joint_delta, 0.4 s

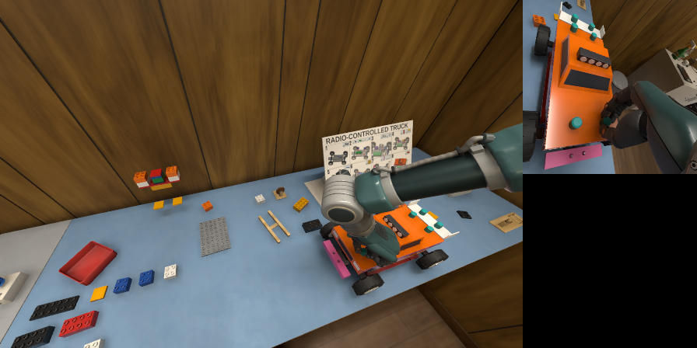R joints 132 27 -144 129 99 -85 173, 381 -201 953, 0 -4 -100, -3 -100 4, 9, tips 16 34 124, 24 59 125, 7 57 126, -10 43 56, -22 42 51. Torso joints 671. Base. Camera 135 14 1399, 72 16 -67, 21 -98 0

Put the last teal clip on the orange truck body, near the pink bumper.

R500500500500500500500505t500497500i500503500m500503500r500499500l500500500
